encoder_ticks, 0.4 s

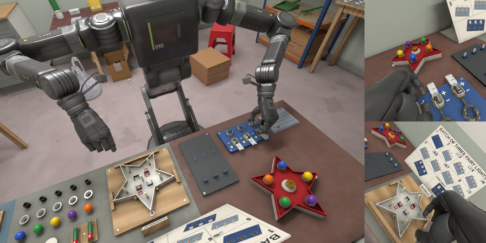R joints 79 88 -78 126 75 -54 23, 397 -328 952, 0 0 -100, 94 34 0, 17, tips 15 24 124, 15 69 125, 7 43 74, -10 40 66, -21 39 60. L joints 56 63 -75 114 46 -42 67, 466 196 828, -1 -38 -93, -100 4 -1, 4, tips 17 -33 106, 18 -61 108, 6 -43 74, -10 -40 66, -22 -39 59. Torso joints 279. Base. Camera 817 -205 1420, -65 20 -74, 37 93 -8
2942,3051,1166,3487,2904,1433,2307,17,15,24,124,15,69,125,7,43,74,-10,40,66,-21,39,60,2681,2763,1199,3341,2566,1574,2811,4,17,-33,106,18,-61,108,6,-43,74,-10,-40,66,-22,-39,59,279,0,0,2048

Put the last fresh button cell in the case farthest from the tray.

2942,3051,1166,3487,2904,1434,2307,17,15,25,124,15,69,125,7,43,74,-10,40,66,-21,39,60,2776,2786,1108,3248,2870,1664,2372,4,17,-33,107,18,-61,108,6,-43,74,-10,-40,65,-22,-39,59,279,0,0,2048
